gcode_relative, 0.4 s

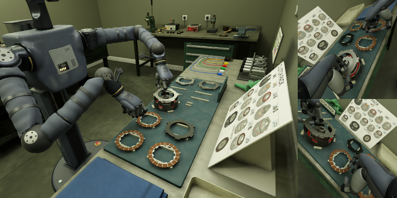R 497 -15 59, -8 7 -99, 98 19 -6, 19, tips 17 23 106, 17 71 107, 7 43 74, -10 41 66, -21 39 59. L 524 216 75, -13 -7 -99, -81 59 6, 8, tips 18 -31 107, 18 -62 109, 6 -45 63, -10 -43 56, -22 -42 51. Base. Camera 856 -522 513, -41 75 -52, 89 45 -6

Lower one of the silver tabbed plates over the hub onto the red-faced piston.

T2 G91 G1 X0.3 Y0.0 Z-9.6 A0.8 B1.5 C-0.5 S0.0
T2 M100 (thumb) -1.0 0.7 0.2
T2 M100 (index) -0.1 0.9 -0.7
